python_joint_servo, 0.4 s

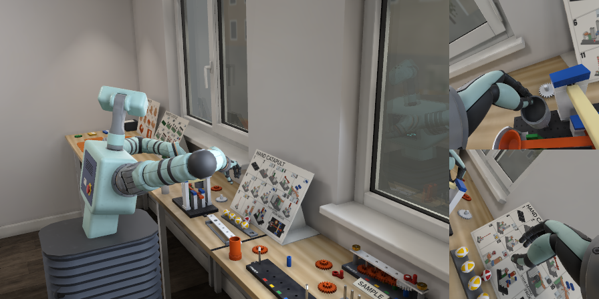R joints 114 91 -98 134 57 -42 80, 511 -167 215, 32 17 -93, 82 45 36, 27, tips 13 20 105, 17 59 105, 4 59 105. L joints 66 66 -52 131 71 -98 136, 511 156 110, 14 -32 -94, -93 -36 -2, 0, tips 14 -34 104, 18 -44 106, 4 -44 105. Torso joints 169. Base. Camera -274 -1656 816, 43 86 -27, 89 -46 -3
right.servo_j([1.990, 1.580, -1.706, 2.343, 1.000, -0.726, 1.402])
right.gripper.move(0.027)
right.move_thumb(0.013, 0.020, 0.105)
right.move_index(0.017, 0.059, 0.105)
right.move_middle(0.004, 0.059, 0.105)
left.servo_j([1.150, 1.155, -0.913, 2.285, 1.234, -1.719, 2.368])
left.gripper.move(0.000)
left.move_thumb(0.014, -0.034, 0.104)
left.move_index(0.018, -0.044, 0.106)
left.move_middle(0.004, -0.044, 0.105)
torso.move(0.169)
base.move(0.000, 0.000, 0.000)

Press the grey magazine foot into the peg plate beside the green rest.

right.servo_j([2.121, 1.778, -1.796, 2.176, 1.764, -0.759, 0.611])
right.move_thumb(0.013, 0.019, 0.104)
right.move_middle(0.003, 0.058, 0.105)
left.servo_j([1.072, 1.087, -0.978, 2.249, 1.082, -1.729, 2.408])
left.move_thumb(0.017, -0.045, 0.100)
left.move_index(0.017, -0.034, 0.101)
left.move_middle(0.004, -0.041, 0.103)
